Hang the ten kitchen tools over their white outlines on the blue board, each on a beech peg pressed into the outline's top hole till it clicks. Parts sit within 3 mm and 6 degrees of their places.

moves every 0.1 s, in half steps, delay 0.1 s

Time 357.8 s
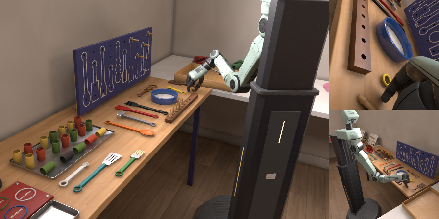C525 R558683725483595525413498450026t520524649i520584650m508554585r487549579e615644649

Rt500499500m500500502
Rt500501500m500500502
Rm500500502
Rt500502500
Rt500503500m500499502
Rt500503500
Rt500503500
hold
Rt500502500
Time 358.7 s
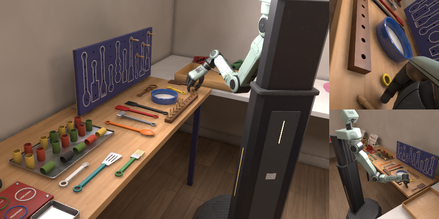C525 R558683725483595525413498450021t519527649i520582650m508553589r487549579e615644649

hold
hold
R500482500
R500464500
R500454500500506508500
R502456499500516519500t500501500
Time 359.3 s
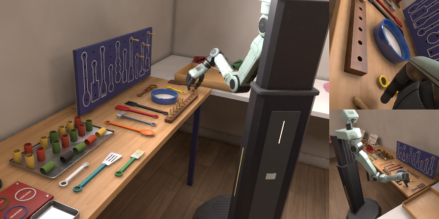C525 R558678725483595526413497451020t519529649i520582650m508553589r487549579e615644649

R502466499497526530500t500502500
R502478499496532541500
R502486499495538545500
R501490497494540548500
R501492496494540548500
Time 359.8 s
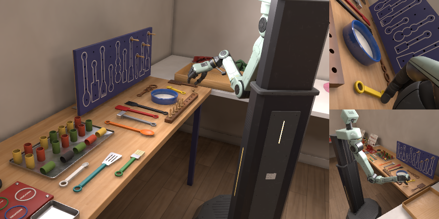C525 R557670725460586531409466477018t520531649i520582650m508553589r487549579e623651635

R503494497492542547500
R503498495491544545500
R505500494491544545500
R504500492488544543500
R504500492486546542500
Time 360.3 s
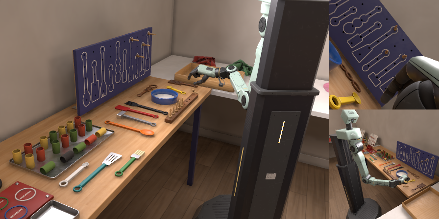C525 R557667725442568544429431514018t520531649i520582650m508553589r487549579e626656613

R504502492485546540500
R506502492485544538500
R508502491484544534500
R508502491482542531500
R508502491482542529500
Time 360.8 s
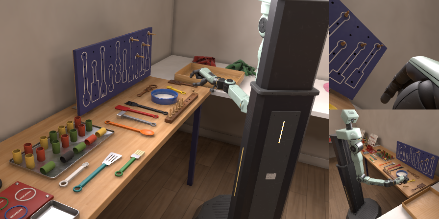C525 R559667723442556559470417548018t520531649i520582650m508553589r487549579e630657595

R508504491481542527500
R510504491481540527500
R510502491481540527500
R512502490481540527500
R511506488478540530500
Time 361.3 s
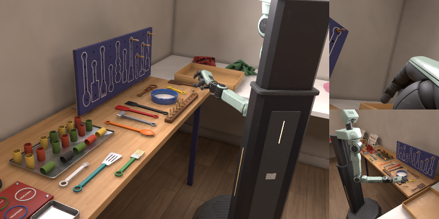C525 R561667721452553570513426566018t520531649i520582650m508553589r487549579e635656590

R511508488476540531500
R511510488472540530500
R513512488468540531500
R513514488465540530500
R511516488463540530500
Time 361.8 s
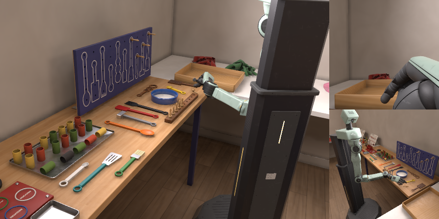C525 R566670718462558572558454568018t520531649i520582650m508553589r487549579e633657596

R510516486461538529500
R508518487462534525500
R507518489465530521500
R506520492470524518500
R505526496478516511500
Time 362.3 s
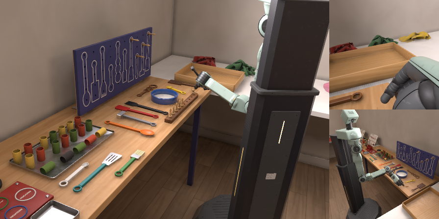C525 R568675714467571562585493553018t520531649i520582650m508553589r487549579e625657604

R502528499489508504500
R500520500
R500508500498500501500
hold
hold
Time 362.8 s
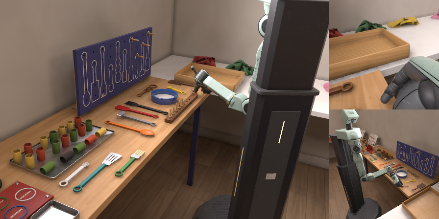C525 R569680714468575558587500549018t520531649i520582650m508553589r487549579e623657605

R495500506
R490500514500502500500
R486500521500504500500
R481500527
R478504530500504500500
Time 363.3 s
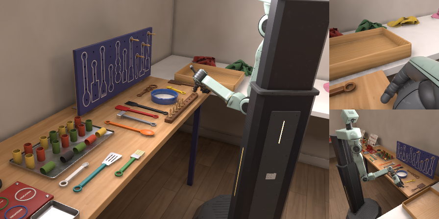C525 R566680717469575559588500547018t520531649i520582650m508553589r487549579e619656609

R477504532500504500500
R479506527
R485508519500502500500
R493506511
R499506503
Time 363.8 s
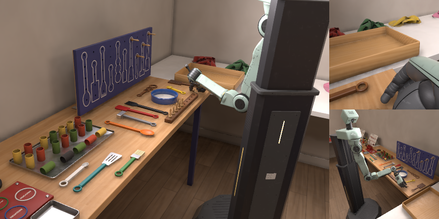C525 R561682724470575560589500545018t520531649i520582650m508553589r487549579e613655615

hold
hold
R500500500
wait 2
R500504500
R499508503500502500500
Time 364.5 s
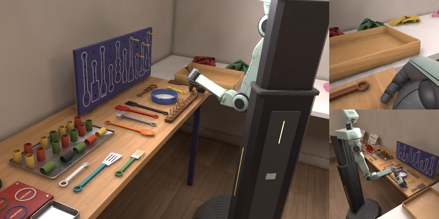C525 R561683724470575560589500545018t520531649i520582650m508553589r487549579e614655614

R499508503
R500504500
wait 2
Rt499501500i500498500
Rt499504500i500495500
hold
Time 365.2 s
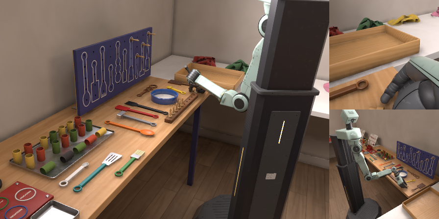C525 R561684725470574560590500544016t521531649i520580650m508553589r487549579e613655615

Rt499505500i501495500
Rt499505500i501495500
Ri500495500
Rt498505500i500495500
Rt498505500i500495500
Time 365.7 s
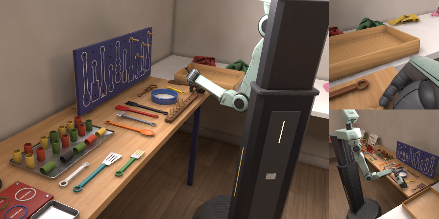C525 R561684725470574560590500544007t521537649i521573650m508553589r487549579e613655615

Rt498506500i501495500
Rt498503499i500498499
Rt499507498i501495498m500500499r500500499
Rt499511496i501491497m500500496r500500496
Rt499512496i502490497
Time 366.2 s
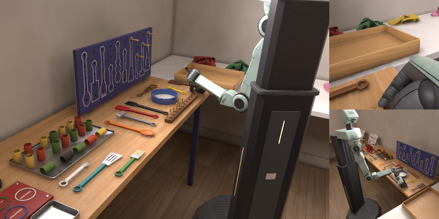C525 R561684725470574560590500544004t522539649i521570650m508553588r487549578e613655615

Ri502490497m500500496r500500496
Rt499511497m500500496r500500497
Rm500500496r500500497
R500498500m500500496r500501497
R500492500
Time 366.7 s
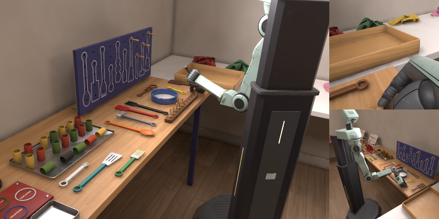C525 R561684725471575560590500544003t521539649i522570650m508553581r487549572e613655615

R500488500t500509497i501491497m500500496r500501497
R500482500t501506499i500494499r500501497
R500478500t501505499i500495499m500501498r500501498
R500480500m500500501r500500501
R501482502m500500502
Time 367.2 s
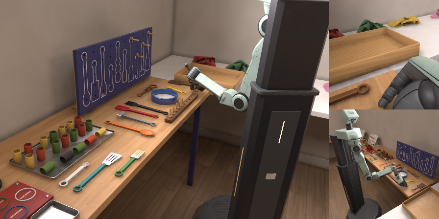C525 R561679724471575560590500544004t520539649i521571651m508553578r487550569e613655615

Rm500500502r500500502
R500496500
hold
hold
R500484500501498497500t502506499i501494498m500500501
R500470500505492496500t502507498m500499500
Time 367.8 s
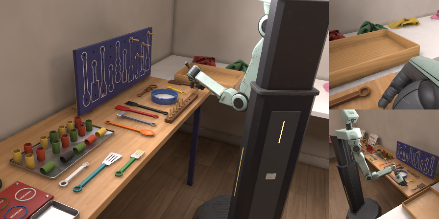C525 R561676725471575560590499545004t520539649i521570651m508553580r487550571e612655615

R497470497513484489500i501494498m500500499r500500499
R494478494522474483500t501508498i501493498m500500498
R487482493528466476500r500500498
R487484492533460471500t501509498i501491497m500501498r500501498
R486488490534458468500t501510497i501490497m500501498
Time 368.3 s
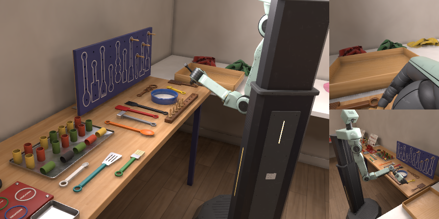C525 R559670724468568566572473563004t521540649i521570650m508553578r487551569e620656607

R486490488534456468500t502512496i502489496r500501499
R484490488534456468500t502513496i502487496m500500499
R485492486532456467500t502514496i502486495m500500499r500500499
R484492484532456467500
R484492484532456467500
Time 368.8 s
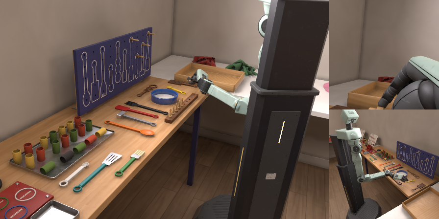C525 R554666720460559570529435571003t521540649i521570650m508554576r487551568e631657597

R486494481532456467500
R488494481530456470500
R490494482526462475500
R493496483519470479500
R493496485517474482500
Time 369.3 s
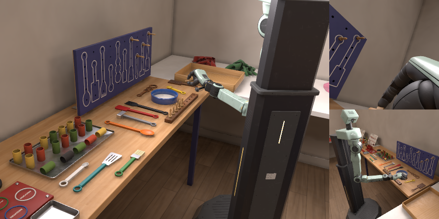C525 R550665715451554568485418555003t521540649i521570650m508554576r487551568e635656591

R493494483519472481500
R492496475526466477500
R494496468533462473500
R497498463535460472500
R498500461535458470500
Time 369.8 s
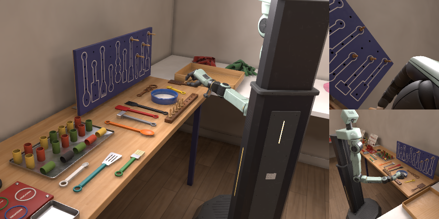C525 R548664708442550565452415522003t521540649i521570650m508554576r487551568e633656589

R500500460536458468500
R502502460536458468500
R501502458534458468500
R503502457534458468500
R506502458534458466500
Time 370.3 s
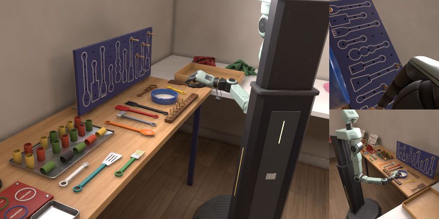C525 R548664695433548557429435471003t521540649i521570650m508554576r487551568e630657592

R506502460534458466500
R508504460534458466500
R508506460534458466500
R510508463532458467500
R510510465528460468500
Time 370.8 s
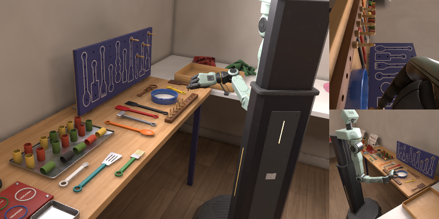C525 R550666684429553547434474429003t521540649i521570650m508554576r487551568e628657600

R508516472523466472500
R506522479516474478500
R501526491509484489500
R499528498
Rt502512497i502490497
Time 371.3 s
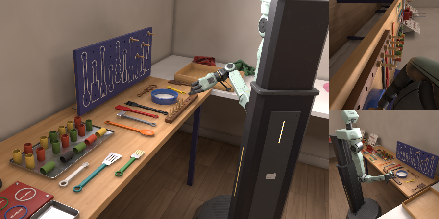C525 R552673679429558540448495415003t521540649i521570650m508554576r487551568e627657603

R500504500t502507498i501494498
R500500500499500498500t501507498
Rm500500501r500500501
hold
Rm500499501
R500502500503500501500
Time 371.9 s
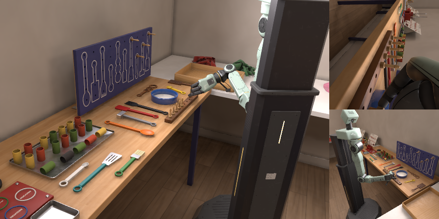C525 R552673679430559540448495415004t522539649i521570650m508554577r487551568e627657603

R500504500
R500506500503500501500
R498506501505500503500
hold
R500502500
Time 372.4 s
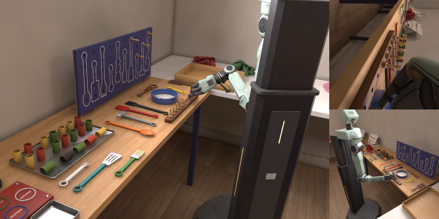C525 R552674679429557541448496415004t522539649i521570650m508553577r487551568e628657602

R500506500
R500508500
R500508500
R500506500
R500506500
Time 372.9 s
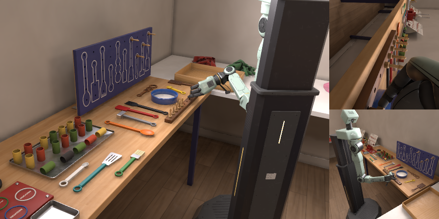C525 R552676679429556541448497415004t522539649i521570650m508553577r487551568e628657602

R500504500
R500502500
R500502500
hold
hold
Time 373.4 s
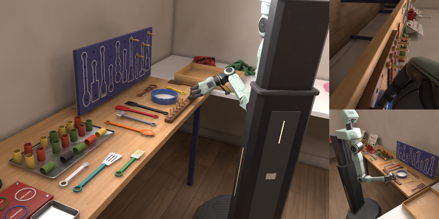C525 R552677679429556542448497415004t522539649i521570650m508553577r487551568e628657602

R500502500
R500506500
R500506500
R500504500t500505499i500495499
Rt500502500i500498500
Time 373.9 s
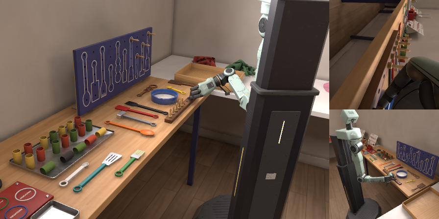C525 R552678679429556542448497415004t522539649i521571650m508553577r487551568e628657601

R500502500t500499500i501500500
Ri500500499
Ri500501499
Rt500499500
Rt500497500i499503500
